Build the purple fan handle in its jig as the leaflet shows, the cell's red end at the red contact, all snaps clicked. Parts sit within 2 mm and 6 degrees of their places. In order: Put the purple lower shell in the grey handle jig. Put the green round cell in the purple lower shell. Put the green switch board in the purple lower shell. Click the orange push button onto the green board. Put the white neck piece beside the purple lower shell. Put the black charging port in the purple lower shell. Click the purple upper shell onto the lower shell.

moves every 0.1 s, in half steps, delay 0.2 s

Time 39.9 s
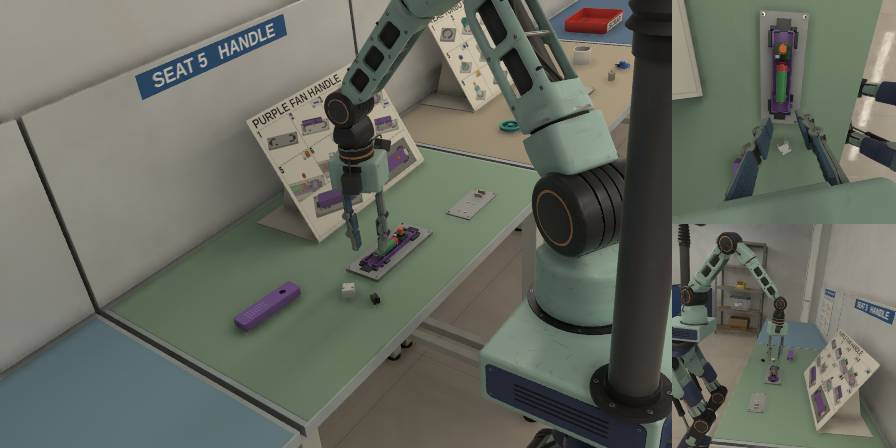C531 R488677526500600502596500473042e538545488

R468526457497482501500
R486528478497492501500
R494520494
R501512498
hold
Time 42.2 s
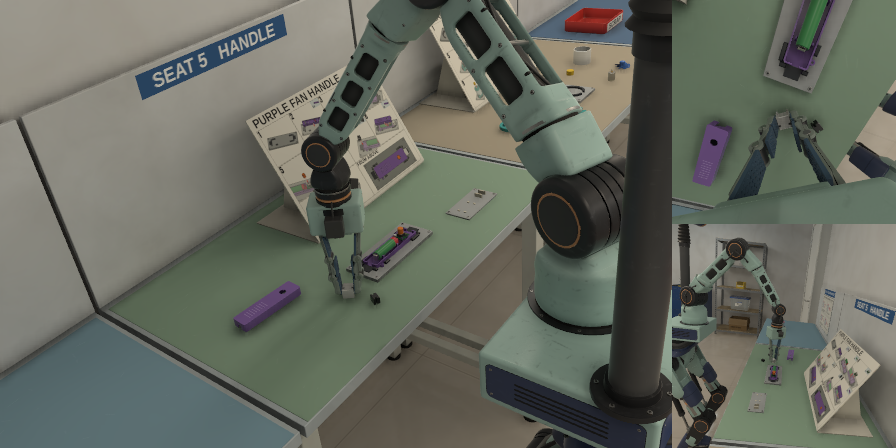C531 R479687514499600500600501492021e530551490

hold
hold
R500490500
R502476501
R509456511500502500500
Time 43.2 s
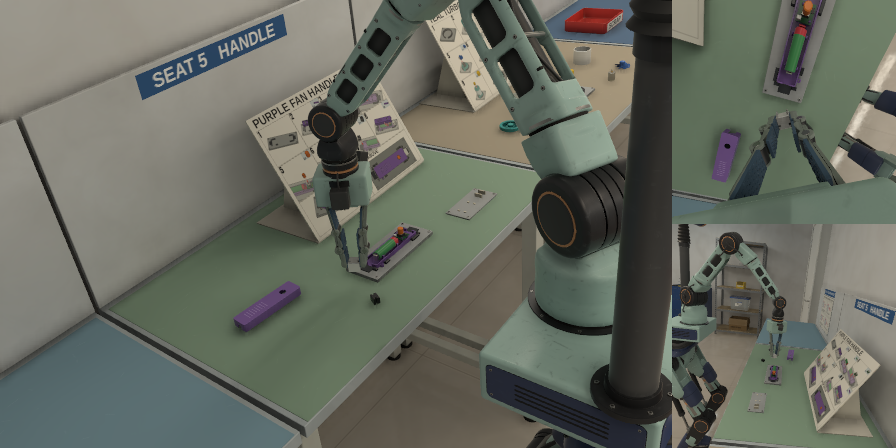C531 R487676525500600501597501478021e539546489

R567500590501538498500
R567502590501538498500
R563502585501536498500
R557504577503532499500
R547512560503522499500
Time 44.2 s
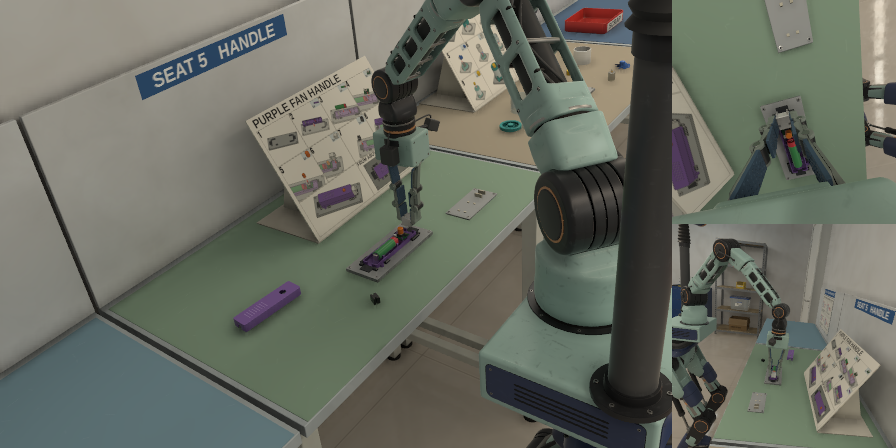C531 R513681560500600501577500436021e549555502

R498500499
hold
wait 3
R500502500
R500506500
R500508500
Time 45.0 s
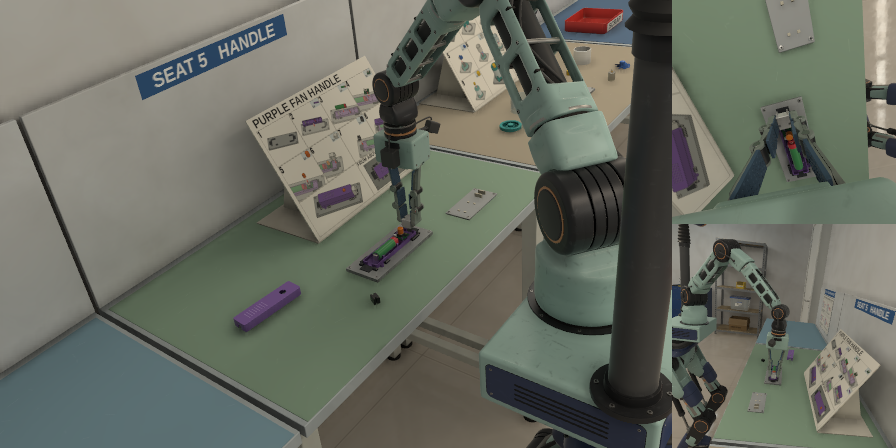C531 R513681560500600501577500436021e549556502

R500508500
R500508500
R500508500
R500510500
R500510500
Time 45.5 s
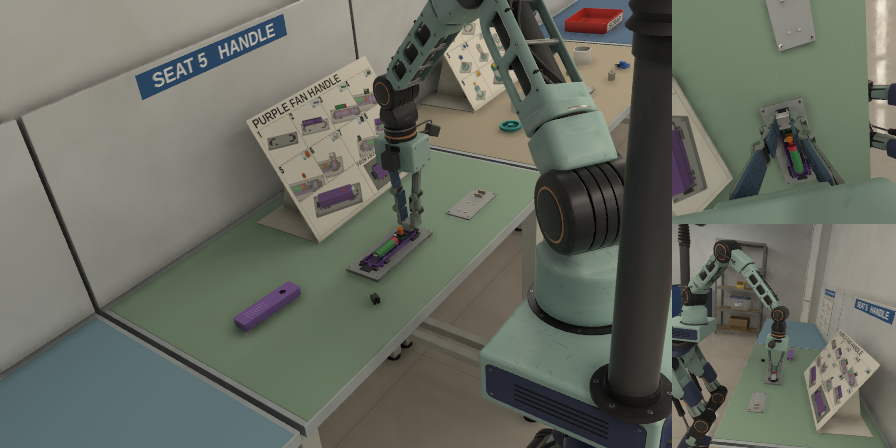C531 R513683560500600501577500436021e548557503

R502508501
hold
hold
R501502498500500500500
R501500498500500500510
R500500500500500500508
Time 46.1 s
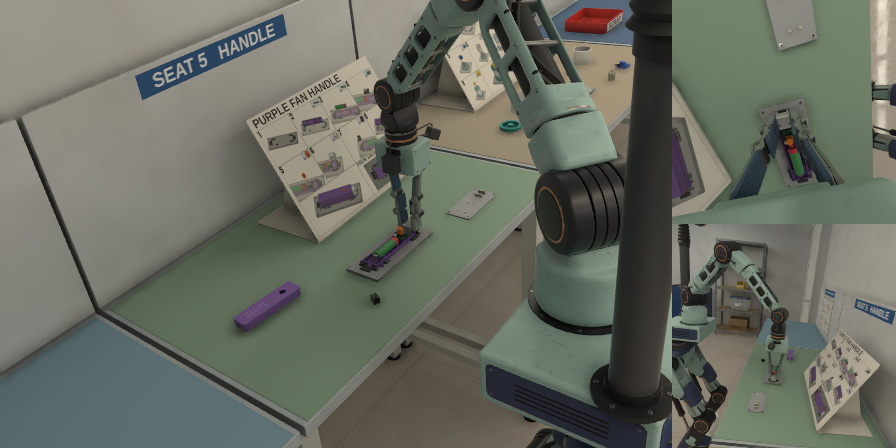C531 R513685560500600501577501436021e548557504

R500500500
hold
hold
hold
R500498500
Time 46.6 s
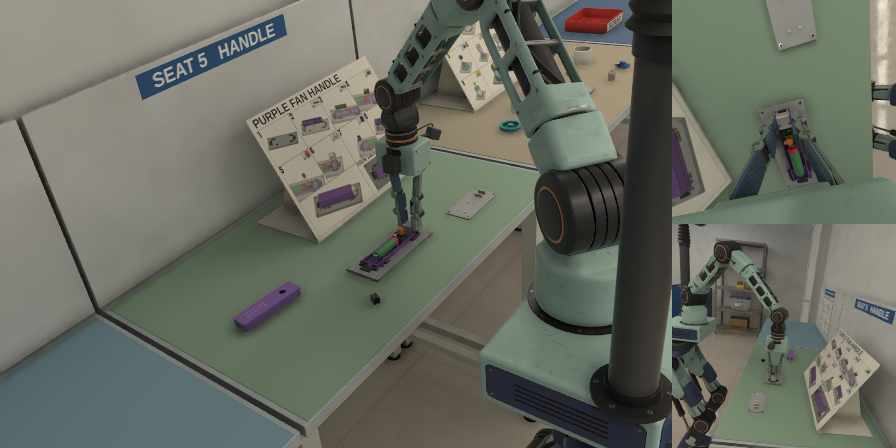C531 R513685560500600501577501436029e549557504

R500488500
R498476496500500500507
R491466477500502500500
R481462456500506500500
R470472427500516500500
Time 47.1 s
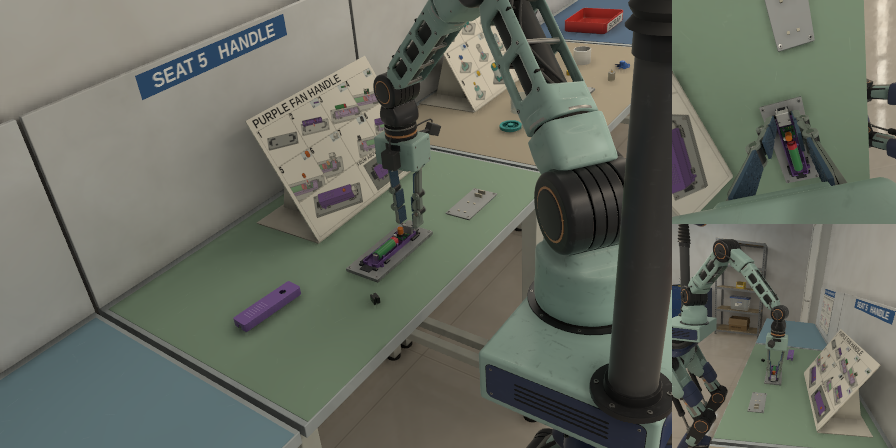C531 R513680558500600501576501436036e549554501

R462488405500526500500
R459496396498530499500
R460498398498530499500
R460500398498530499500
R459502396498532499500
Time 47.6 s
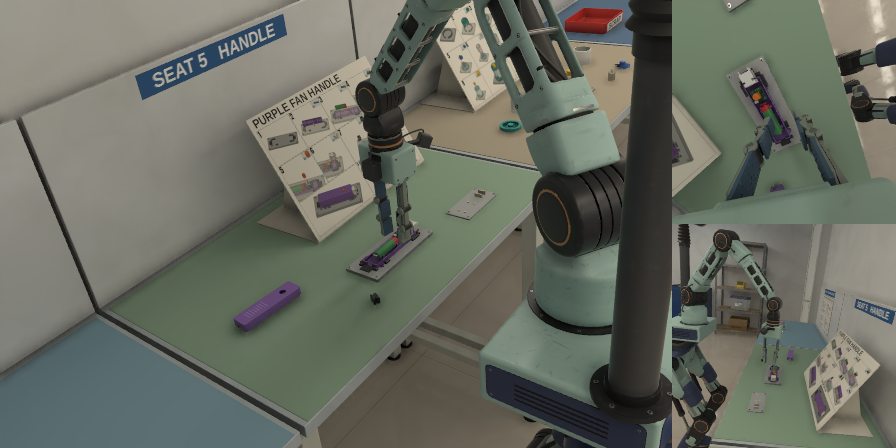C531 R502676533500600502560502420036e542543487

R460504401500530500500
R463510411500526500500
R476522436498518499500
R486534459498510499500
R493532481
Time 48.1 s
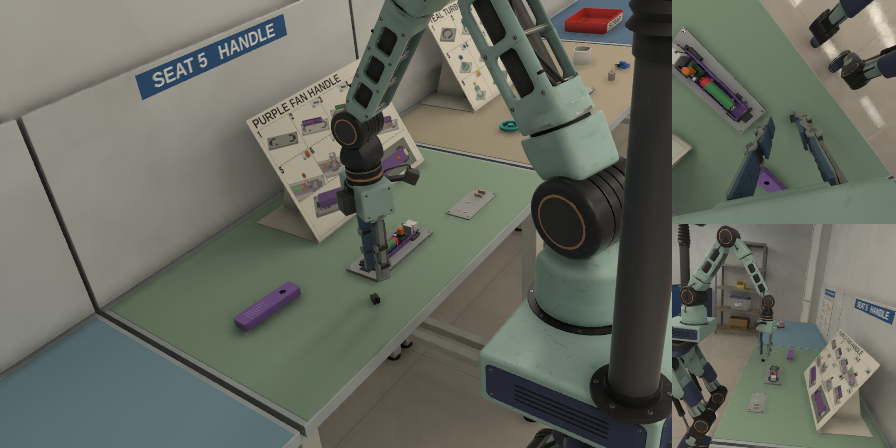C531 R493679509500600502538502408036e533539475

R497522493
hold
hold
R499500502
hold
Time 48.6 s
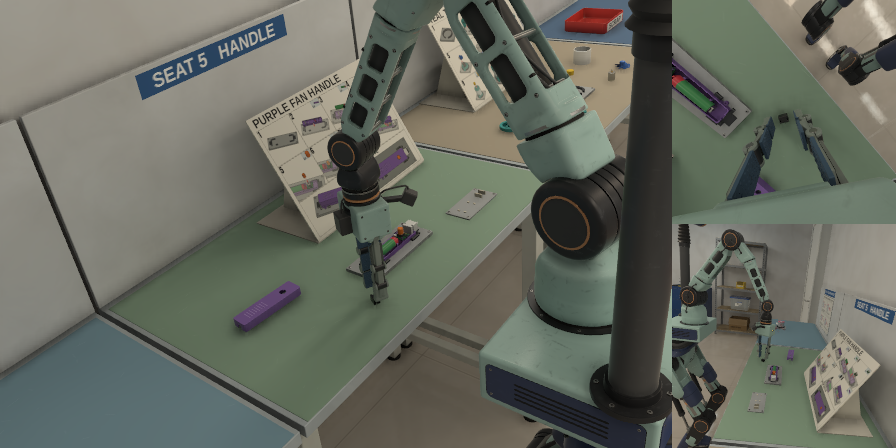C531 R492684506500600502537501407036e530541476

hold
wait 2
R500508500
R497516501499502502500
R497518501
R500516500
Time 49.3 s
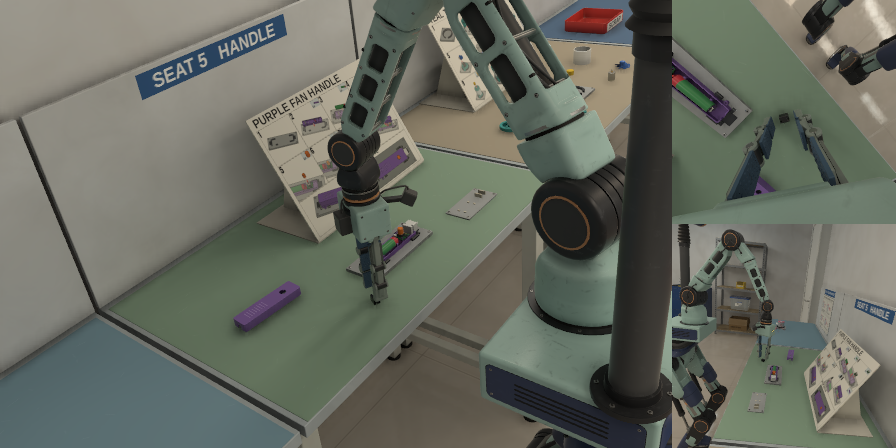C531 R491685506500600502537501407036e529542478

hold
R500502500
hold
R500500500500500500464
hold
hold
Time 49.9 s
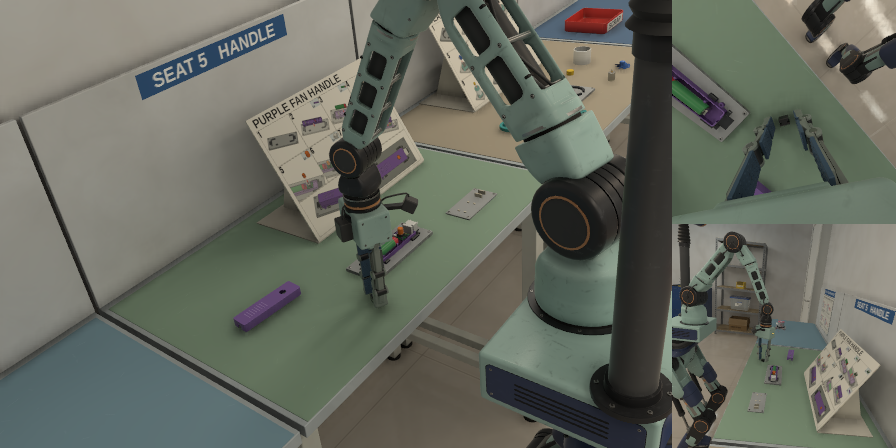C531 R491688506499600501536501407036e528543479

hold
hold
hold
hold
hold
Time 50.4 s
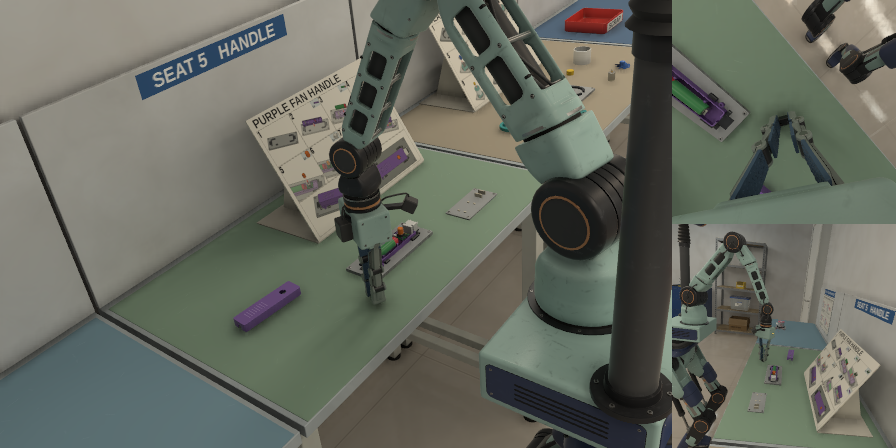C531 R491688506499600501536501407016e528543479

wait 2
R500486500
R499470504500498500500
R499452523500488500500
R498446549498474499500
R498462583498454499500
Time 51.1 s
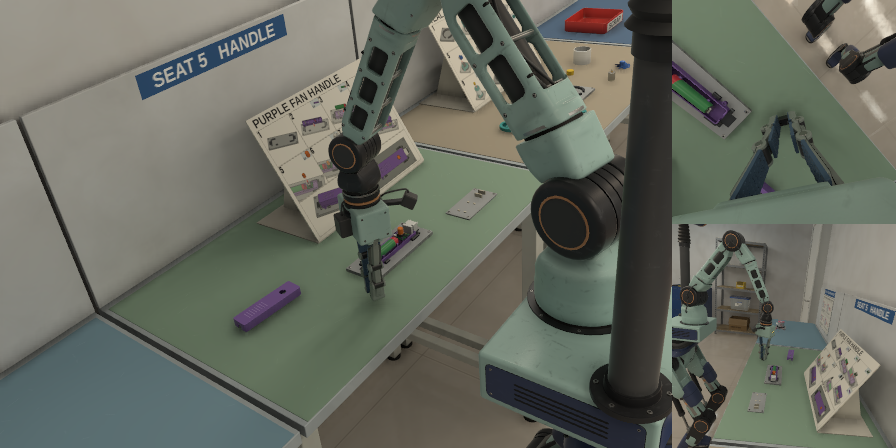C531 R491683507499600501538501407016e532540477

R497488602500438500500
R497510594499446502500
R497520573502464501500
R498524539502482501500
R500522514502494501500
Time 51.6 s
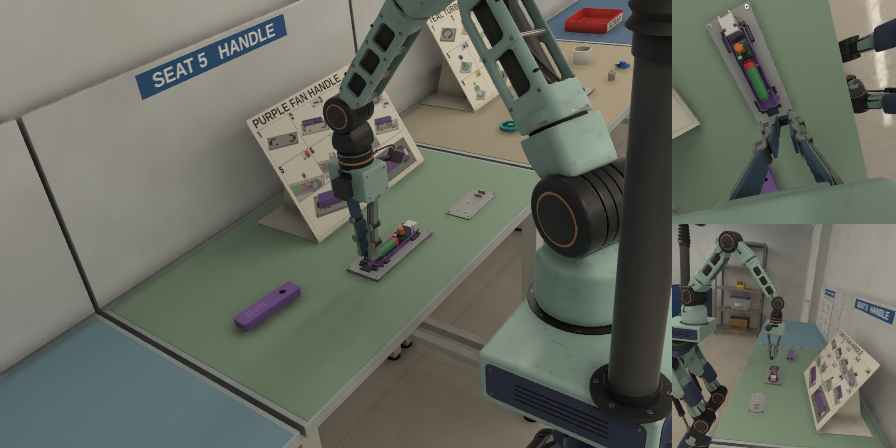C531 R491678530500600500573500432016e537547490

R501514503
hold
hold
hold
hold
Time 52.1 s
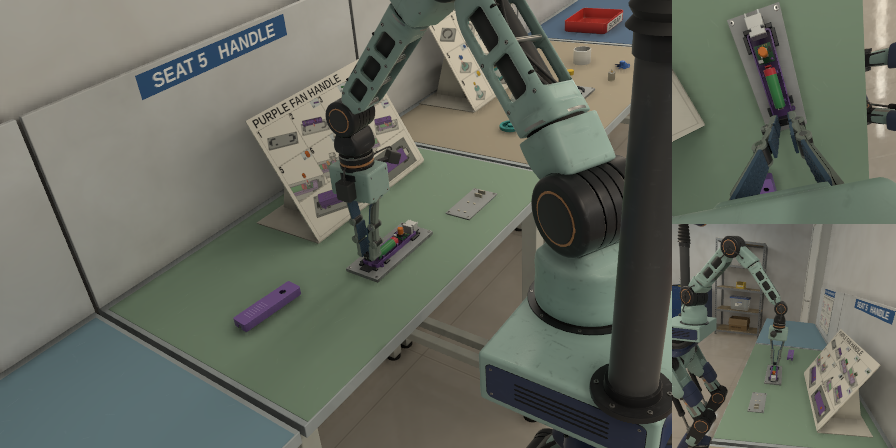C531 R491682533500600501577501436016e537549492

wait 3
R499504502501498498500
R499506502
R500508500
R500508500
R500510500
R500510500
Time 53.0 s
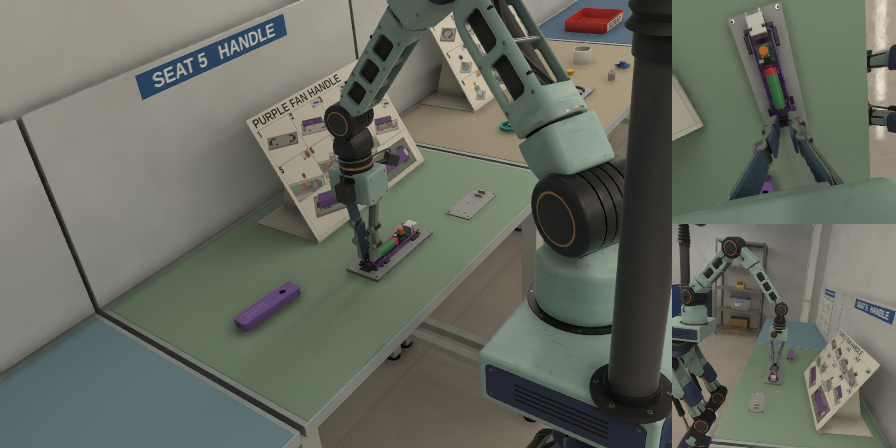C531 R490683533500600501577500436016e536550493

R500510500
R500508500
hold
hold
R500500500
R500500500500500500510
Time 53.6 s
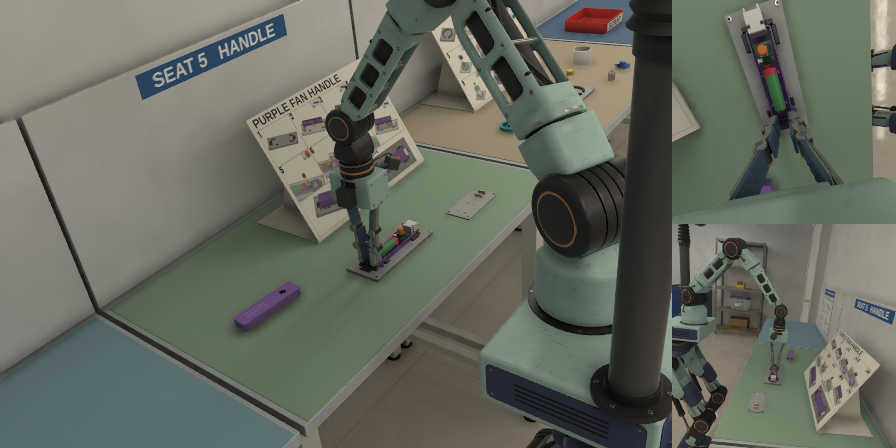C531 R490685533500600501577500436016e535551494

R500500500500500500508
hold
hold
R500498500
R500488500
R497478498500500500532
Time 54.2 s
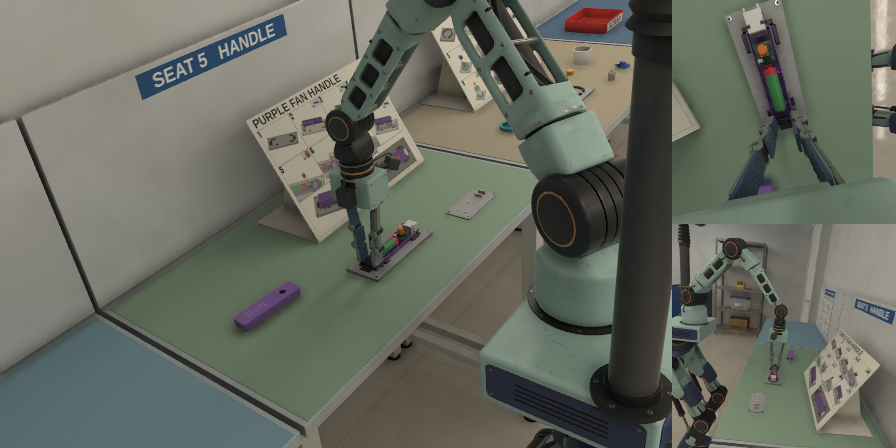C531 R490685533500600501577500436024e535551493

R482466491
R463460483
R436470469500504500500
R412486458500506500500
R401498453500506500500
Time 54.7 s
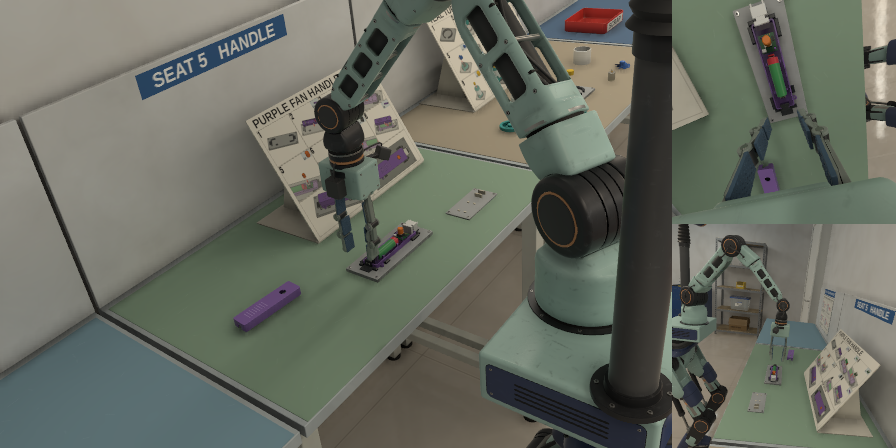C531 R482677529500600501576501435056e533548489

R401500453500506500500
R403500454500506500500
R403500454500504500500
R409504456499504502500
R420508461499504502500
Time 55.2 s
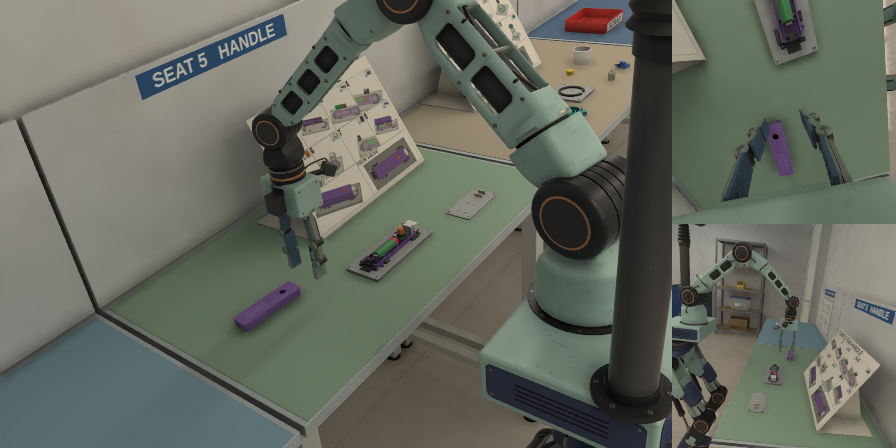C531 R455676516501600501573500431056e517554484

R438516471499504502500
R456524480
R478524490
R492518497
R500510500
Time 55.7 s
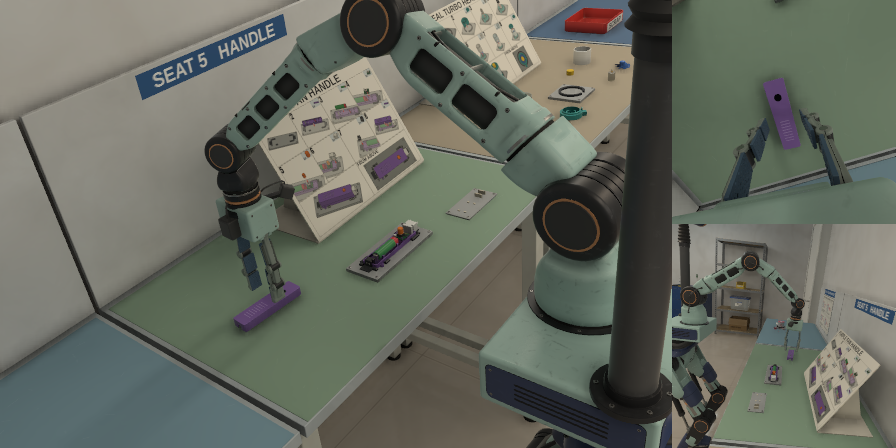C531 R440681509500600500571500429056e507562482

hold
hold
hold
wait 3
R499512497
R499524497
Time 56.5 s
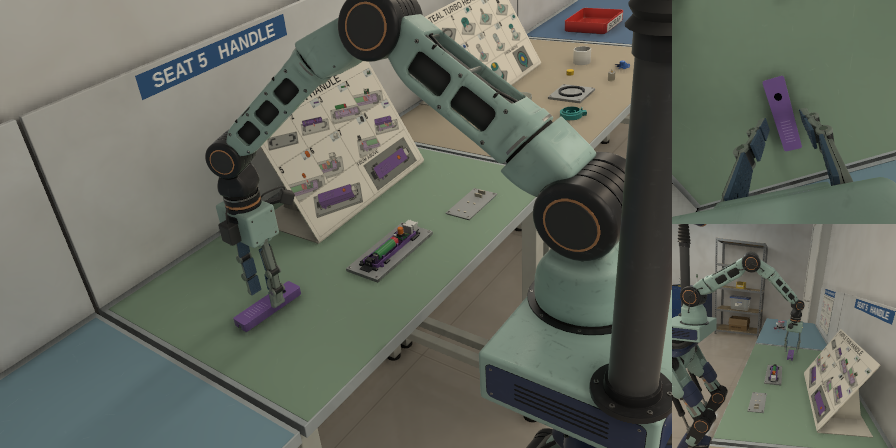C531 R440682509500600500571501430056e507562483

R500526500
R502520501
R500512500502502501500
hold
hold
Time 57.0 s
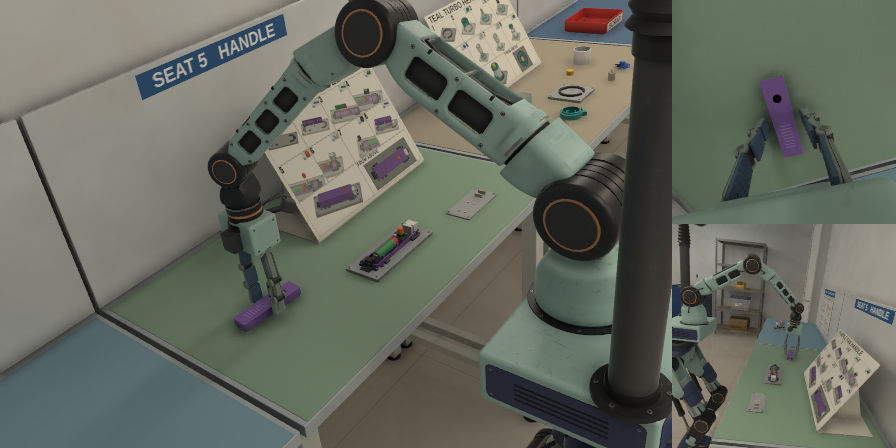C531 R440688509500600500571501429056e505565483

R502500501500500500460
R502500501500500500460
R500500500500500500460
R500500500500500500460
R500500500500500500490
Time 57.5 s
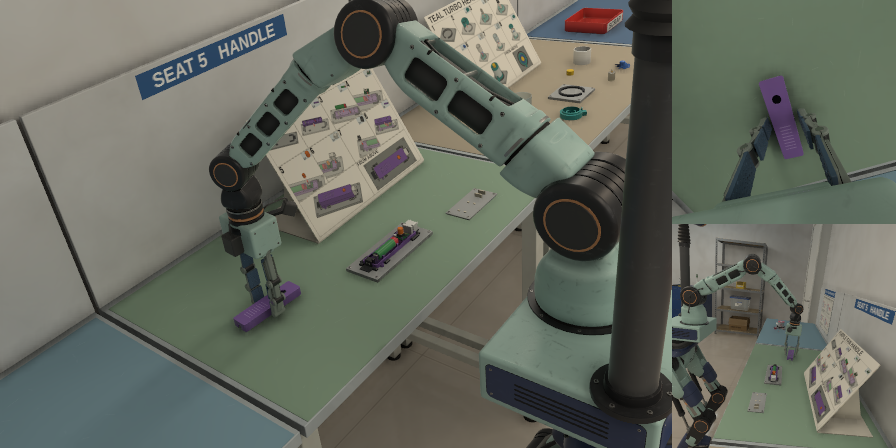C531 R440688509499600501570501429036e505565483

R500500500500500500490
R500500500500500500490
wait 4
R500488500
R502476501
R515458510
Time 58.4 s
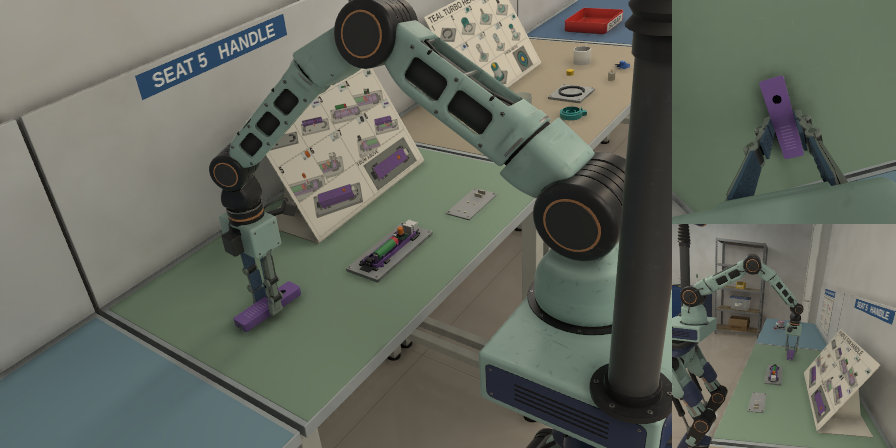C531 R440688509499600501570501429035e506564483

R533448519500498500500
R559460534498496499500
R582480550498496499500
R595492559498496499500
R596494557501496498500
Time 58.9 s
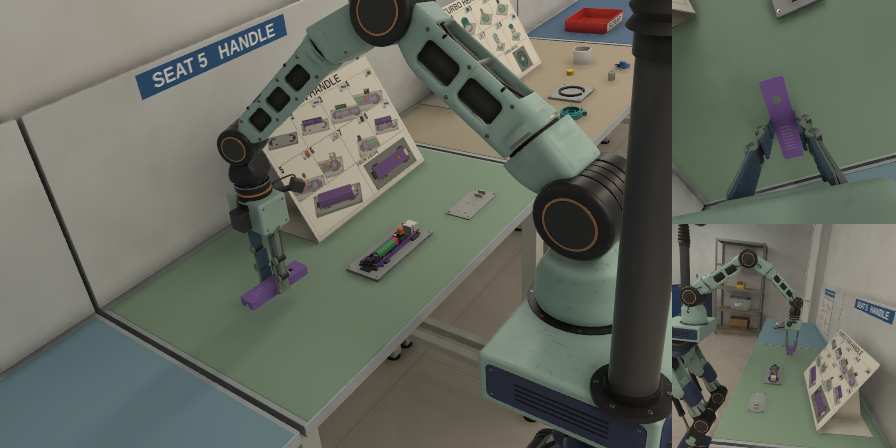C531 R450677515499600501572501430035e516555485

R595496556501496498500
R596498557501496498500
R597496560498496499500
R595496556498494499500
R589498554501496498500
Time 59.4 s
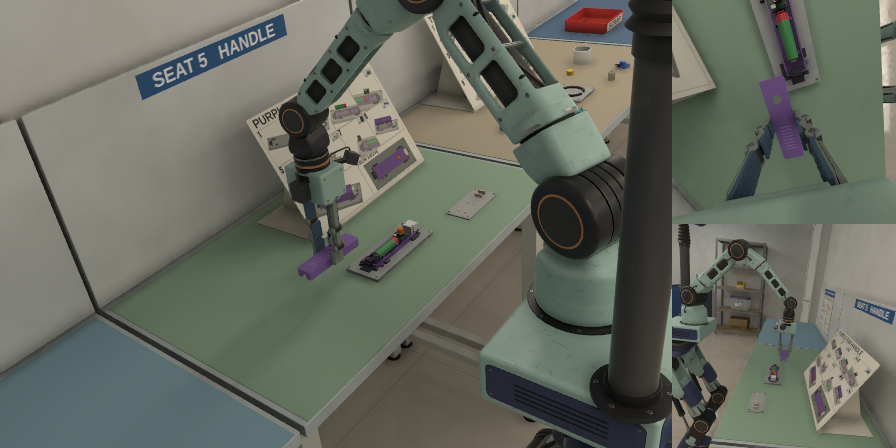C531 R477676531500600501574501433035e532550491

R582500550501496498500
R568504543
R551510532
R529514517
R512514508e496504502
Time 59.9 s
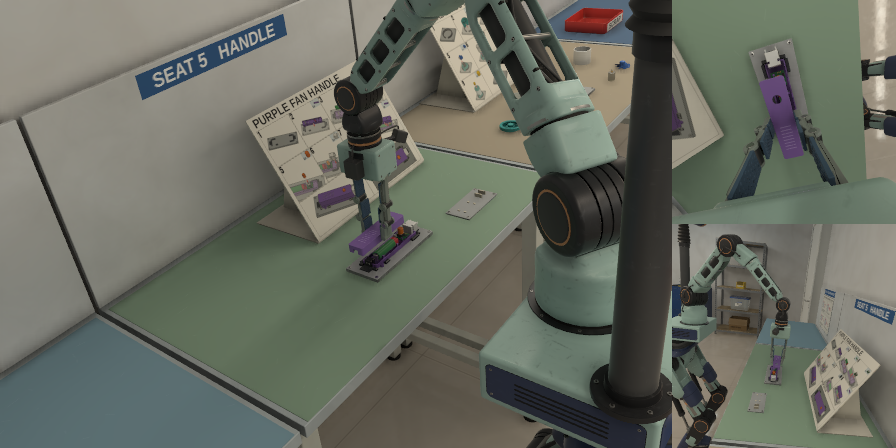C531 R499676544500600500577500436035e543550495

R503510502
hold
hold
hold
hold
hold
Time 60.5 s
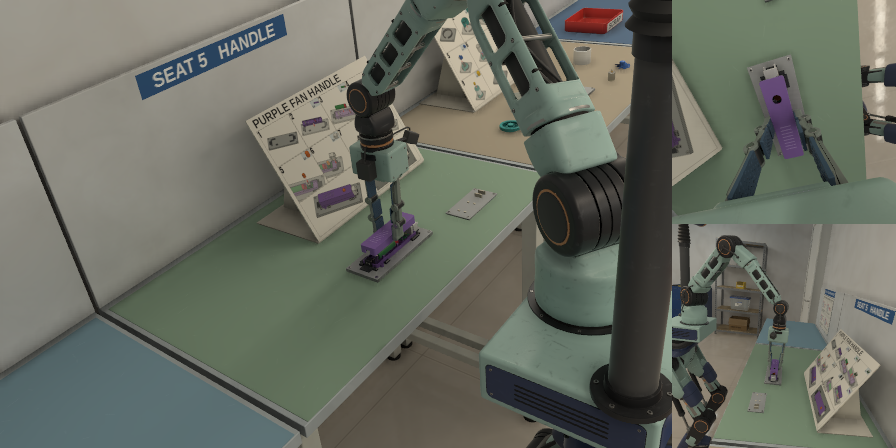C531 R501679546501600501577500436035e543550496

hold
R500502500
R500506500
R500510500
R500510500
R500510500
R500512500
R500512500
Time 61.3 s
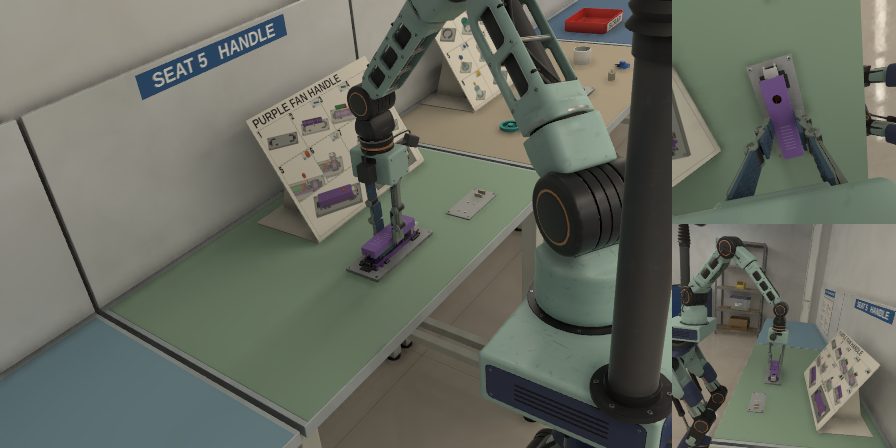C531 R501681546501600501577500436035e542552497

R500512500
R500510500
R500510500
R500512500
R500514500
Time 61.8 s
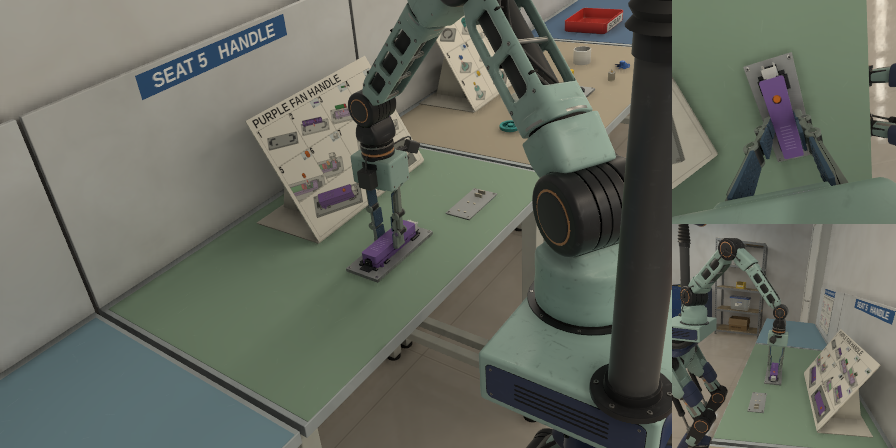C531 R501684546500600501577500436035e541553498

R500518500
R500522500
R501524498
R500524500
hold
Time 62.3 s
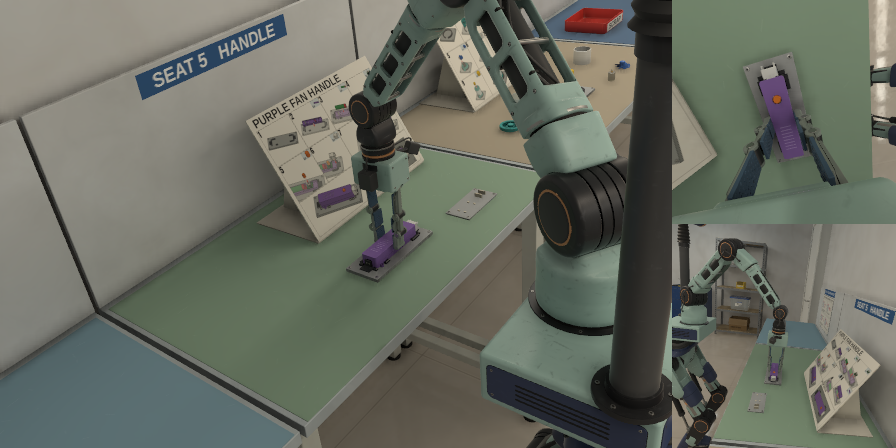C531 R501684546500600501577501436035e541553498

hold
R500510500
R500500500500500500515
R500498500
hold
hold
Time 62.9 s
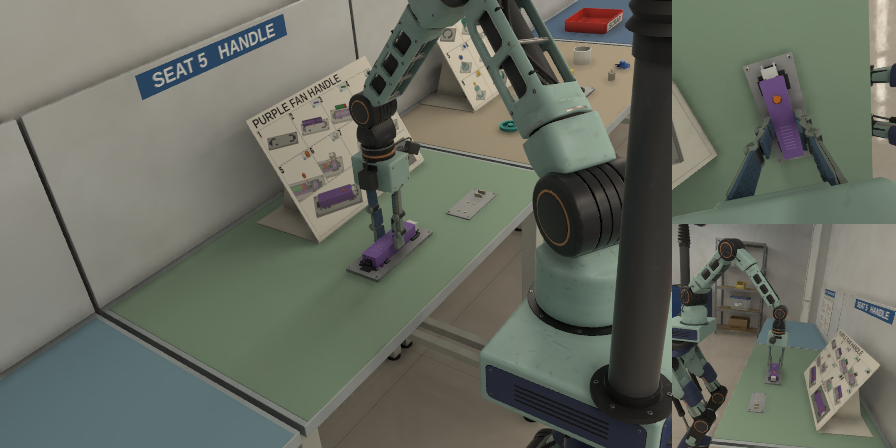C531 R501684546500600501577501436040e542553498

R500498500500500500520
R500488500
R501474498
R503452495
R507432490
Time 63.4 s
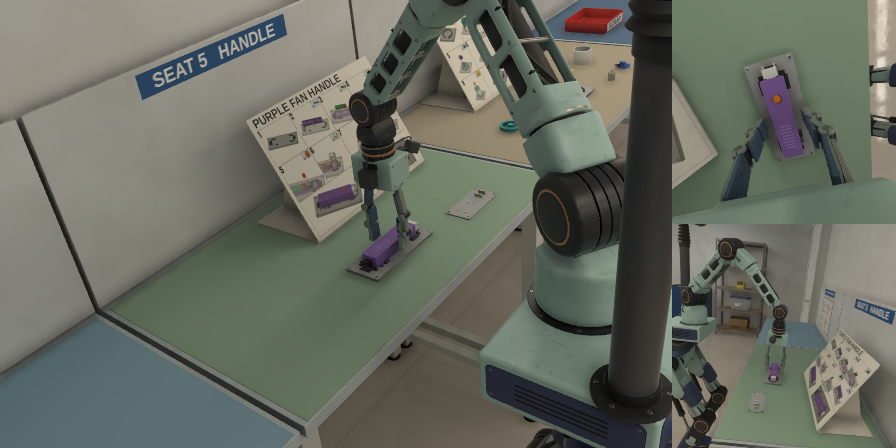C531 R501682546500600501577501436070e542551497

R514420476
R522420464
R521432461
R519450467
R514468476
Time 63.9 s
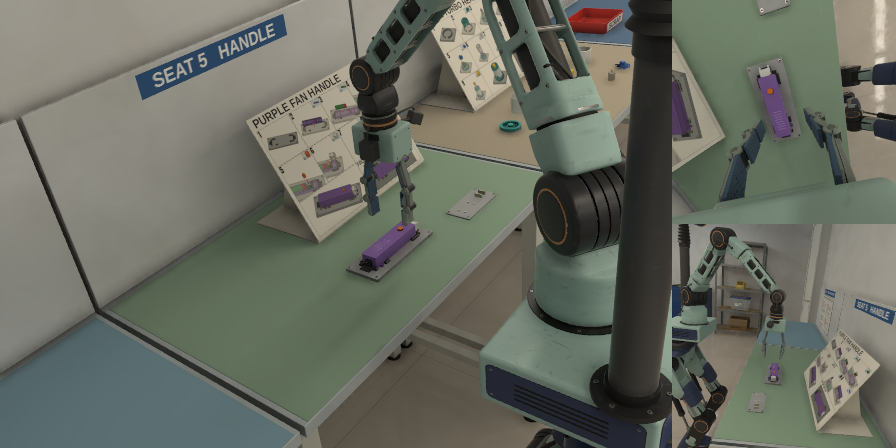C531 R505663540500600502577501436070e549539483

R509480487
hold
hold
hold
R500500500
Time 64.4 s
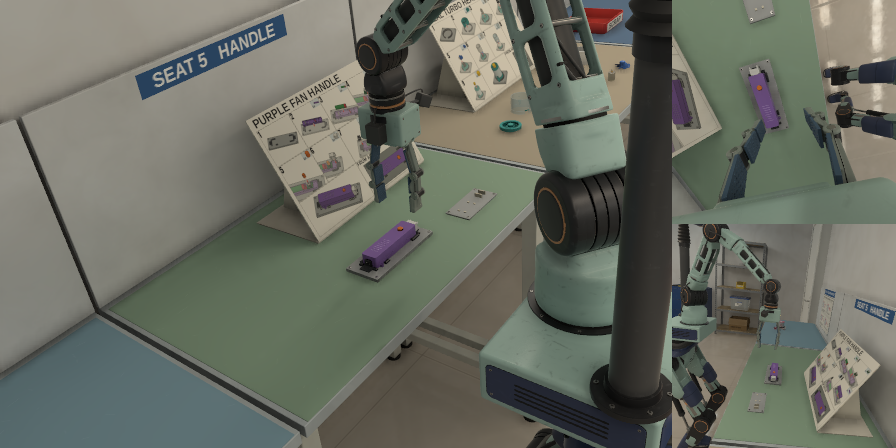C531 R508657535500600501577501436070e551536478

hold
hold
hold
hold
hold
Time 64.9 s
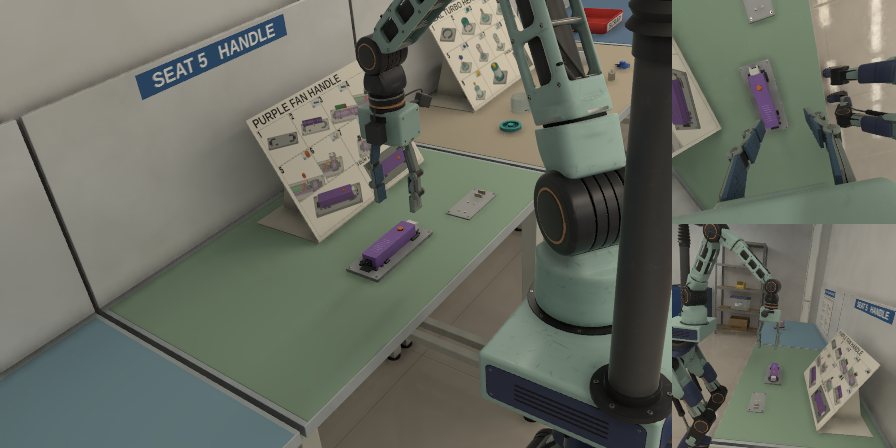C531 R508657535500600501577501436070e551536478

hold
hold
hold
hold
hold
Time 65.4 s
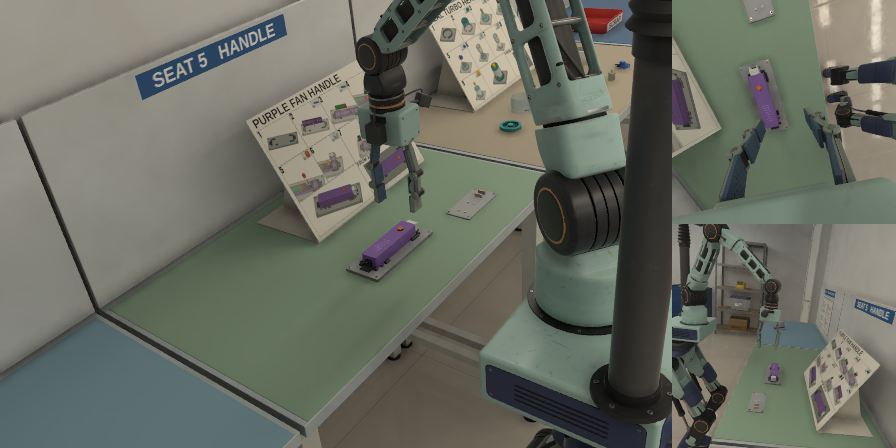C531 R508657535500600501577501436070e551536478

done
